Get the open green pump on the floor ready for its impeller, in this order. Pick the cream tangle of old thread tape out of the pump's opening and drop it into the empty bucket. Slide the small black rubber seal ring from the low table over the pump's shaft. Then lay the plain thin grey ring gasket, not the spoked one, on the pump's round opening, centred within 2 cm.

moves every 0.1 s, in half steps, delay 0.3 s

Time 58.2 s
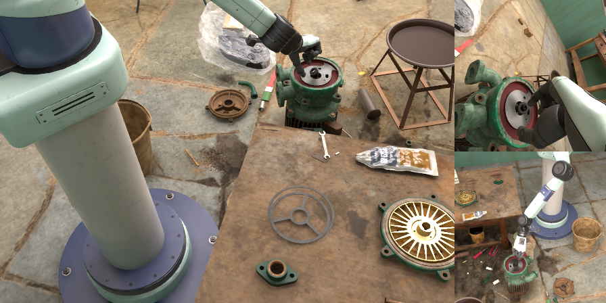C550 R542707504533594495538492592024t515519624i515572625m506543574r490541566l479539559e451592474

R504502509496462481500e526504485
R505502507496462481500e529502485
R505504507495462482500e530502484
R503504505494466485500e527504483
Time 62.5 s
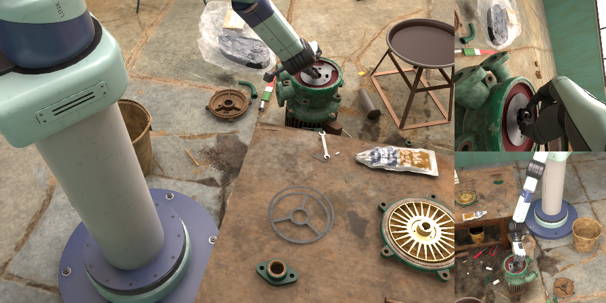C550 R548716509551584517483490598011t515528624i515565625m506544568r490540560l479540554e483594449

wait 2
R500496500m500501498r500501499l500501499
R497492499
R497486499
R497482499t500508498r499502499
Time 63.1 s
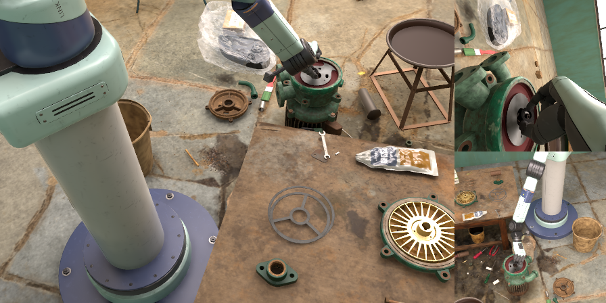C550 R548716509551584517483490598011t515528624i515565625m506544564r490541557l478541552e483594449

R500480500501502502500
R503482501502506503500
R504486502504512509500
R504492502503520515500
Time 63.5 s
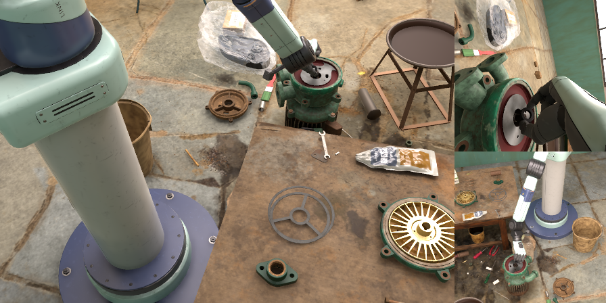C550 R548714509551584518483490598011t515529624i515565625m506545562r490543556l478541551e484591451

R503498501502528520500
R507498503503532522500
R507498503504534524500
R507498503504536524500
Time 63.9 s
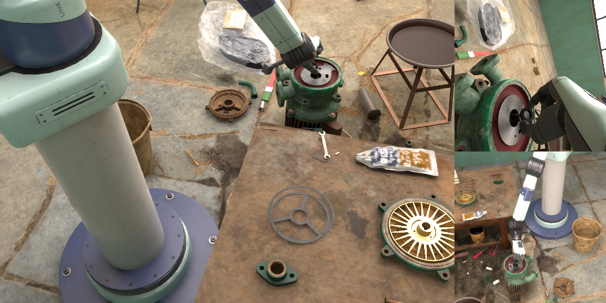C550 R548712509547587515492487599011t515529624i515566625m506545562r489543555l478541551e485588452

R507498503505536525500
R506498501505536525500
R507500503504534524500
R507500503504534524500
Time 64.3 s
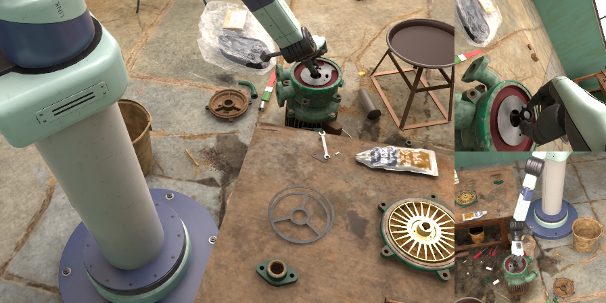C550 R549712509536593508515486598011t515529624i515566625m506545562r489543555l478541551e486586452

R508500502504534524500
R507500500504536524500
R507500503504536524500
R507500503504534524500
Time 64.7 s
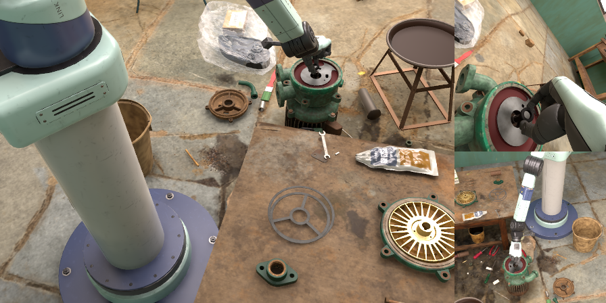C550 R550712509523597505538487592011t515529624i515566625m506545562r489543555l478541551e487585451

R506502501504532524500
R504502499506530523500e529516443
R503502501504528519500e533528424
R507498500504524517500e526536421
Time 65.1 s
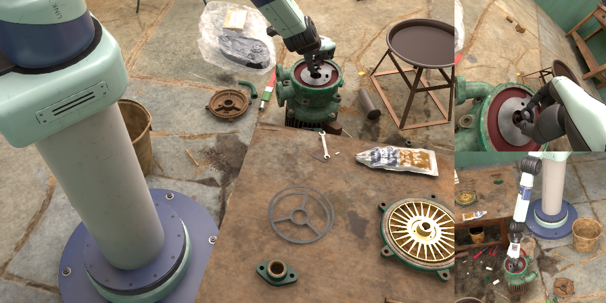C550 R550712509509600504558492581011t515529624i515566625m506545562r489543555l478541551e490585448

R510496500504520512500e515532444
R507498500504514509500e506522469
R503498501503510508500
hold
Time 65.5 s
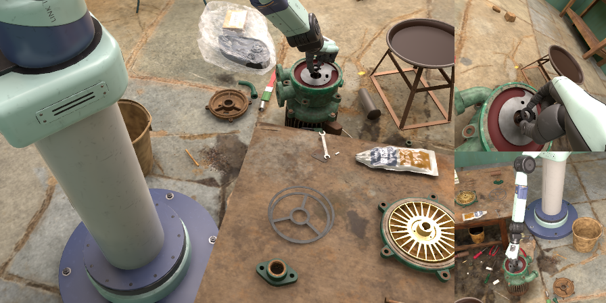C550 R551712509498600505571498570011t515529624i515566625m506545562r489543555l478541551e495589437

hold
hold
R500504500500502500500
R500506500499506503500
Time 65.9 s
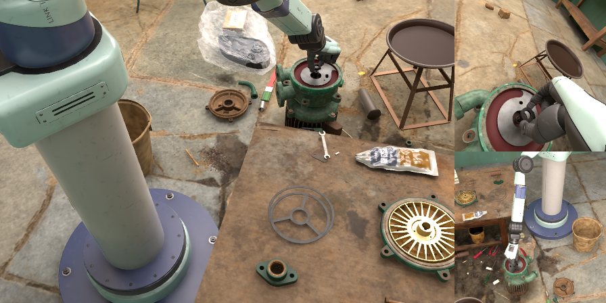C550 R551712509494600507575500566011t515529624i515566625m506545562r489543555l478541551e495592432

R503510501499510506500
R503510501497514507500e483514517
R502512499497514507500e482508527
R500510500499510506500e483500531
R502508499499506503500e485500527
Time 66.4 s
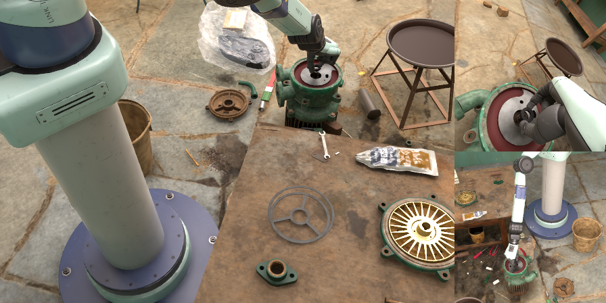C550 R551713509493600507577501563011t515529624i515566625m506545562r489543555l478541551e494594433

R501506502e487500524
R501506502e486500522
Re488500521
hold
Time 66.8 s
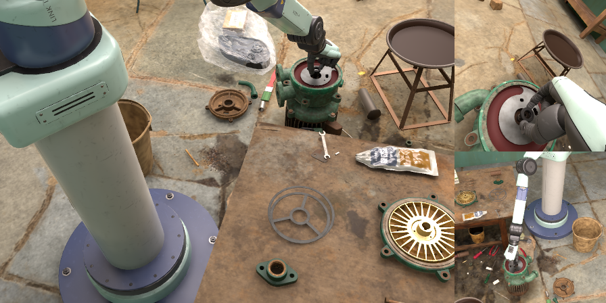C550 R551715509489599506581505558011t515529624i515566625m506545562r489543555l478541551e492595437

R500502500
hold
hold
hold
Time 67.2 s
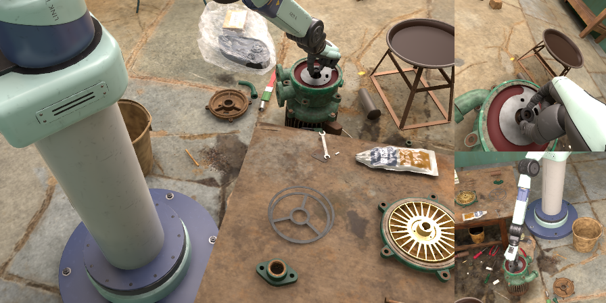C550 R551716509490599506581505558011t515529624i515565625m506545562r489543555l478541551e490594440

Rt500504499i500496499
Rt501500500i500499500
Rt500498500i500502500
Rt500496500i500504500
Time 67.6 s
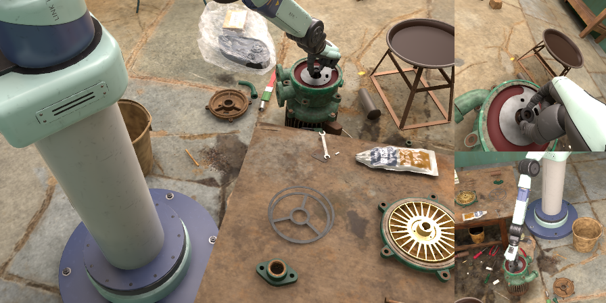C550 R551716509490599506581505558011t515529624i515565625m506545562r489543555l478541551e489594441

hold
hold
Rt500498500m500499504r500499502l501499502
Rt500498500i500501500m500499506r500498506l500499503
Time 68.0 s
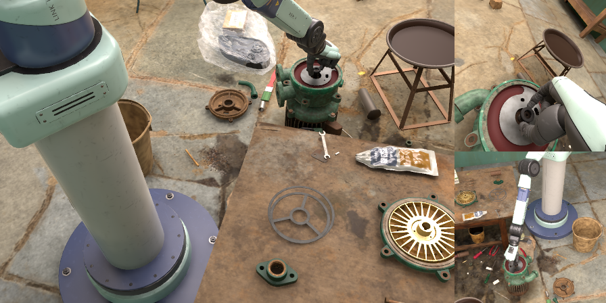C550 R551716509490599506581505558016t515525624i515568625m506545562r489543555l478541551e489595441

Ri500502501m500500506r500498504l501497504
Rm500500506r501497504l501499505
Rm500500502r501498504
Rm500500502l500500503
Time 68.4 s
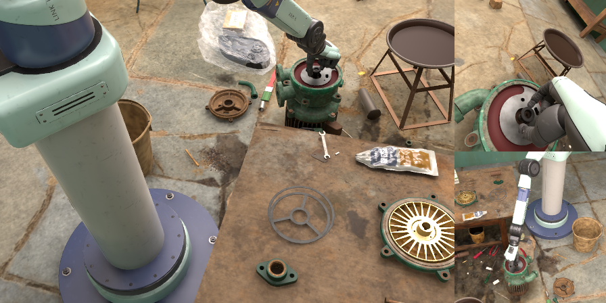C550 R551716509490599506581505558019t514523624i515570625m506544567r490542559l478540553e489595441

Rm500500502r500500502l500500502
Rr500500502l500500502
R500496500m500500502
R500488500m500500502r500501501
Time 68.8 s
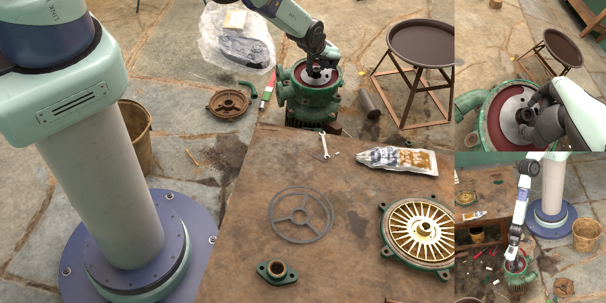C550 R551716509490599506581505558020t514522624i515572626m506544571r491539564l478539558e489595441

R497474499r499501501
R489462495499498498500
R474462487493494493500t501488501i500512500m500500501
R458474471487490485500t501476501i500524500
R451482461482488481500t500468499i500531498
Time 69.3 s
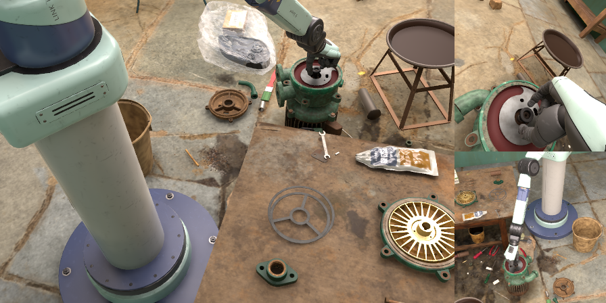C550 R551714509490599506581505558020t514522624i515572626m506544573r490540565l479539560e491591441

R457486459484488480500t500477498
R467488467486490483500t500487498
R475494478489494488500
R484496487493496493500i500501500
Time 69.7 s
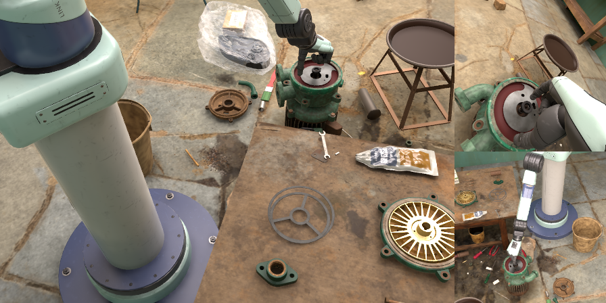C550 R545709505497600500579503562054t515500625i515595626m506544574r490540566l478539560e486575457

hold
hold
hold
hold
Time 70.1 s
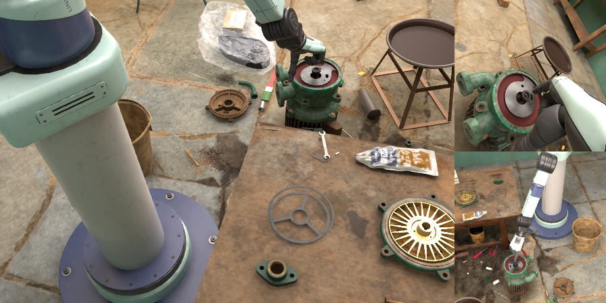C550 R541707500505600494576500565071t515488623i515605624m506544574r490540566l478539560e475572468

Ri501501500m500500501
Ri503501500m499501511
Ri506501500m498514534
Ri507500500m499537546
Ri506500500m501557537
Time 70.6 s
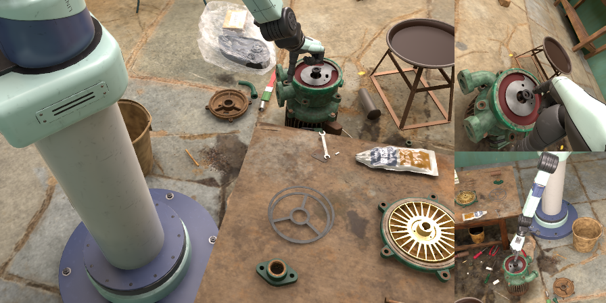C550 R540707500506600493576500566072t515488623i515605624m506543575r490540566l478539560e474572469

Rm502544517
Rm501526502
Rm500512499
hold
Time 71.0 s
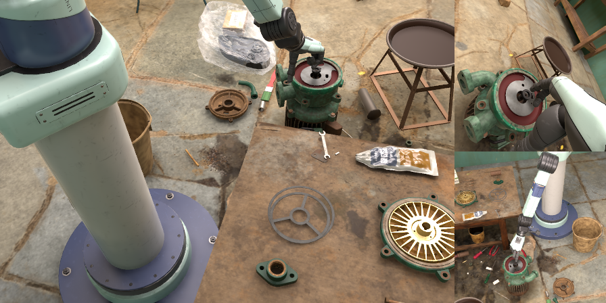C550 R540707500506600493576500566094t515488623i523606624m505588625r490540566l478539560e474572469

R500504500
R500514500
R500524500
R500526500
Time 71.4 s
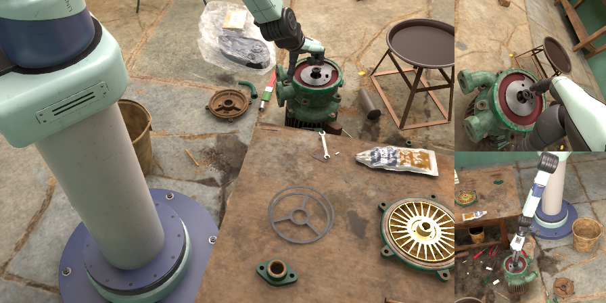C550 R540707500506600493576500566096t515488623i524606624m506606625r490540566l478539560e474572469

R498524501
R497520499
R497516499
R497514495
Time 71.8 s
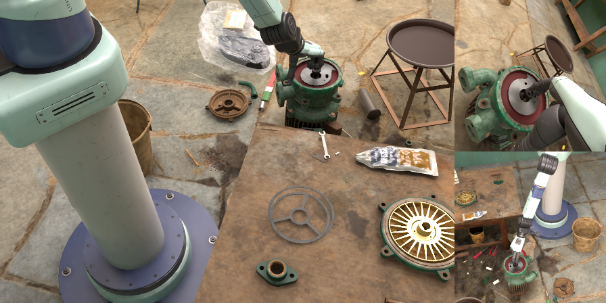C550 R540711500505600493576501566096t515488623i524606624m506606625r490540566l478539560e474576468

R494516495
R493520493m501499501
R492522491
Rm501497502
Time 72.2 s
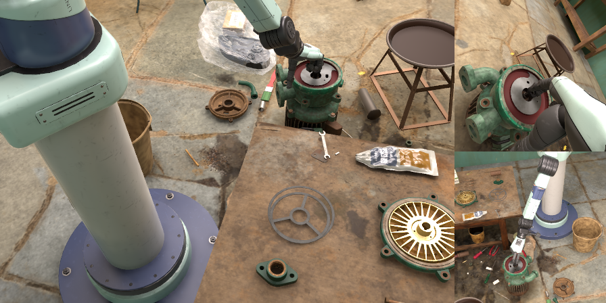C550 R540713500506600494576499566096t515488623i524606624m506607624r490540566l478539560e473579468

Ri500498501m501496502
Ri500497501m501495502
Ri500495502m501494503
Rm501493503
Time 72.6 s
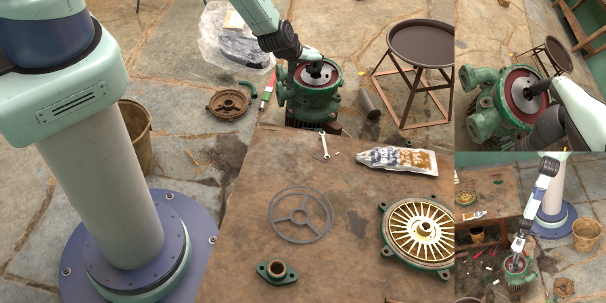C550 R540714500508600495576497565096t515488623i524609623m506610624r490540566l478539560e471580468

Ri500495502m501492502
Ri500494502m501492502
Rm501492502
Rm501492502
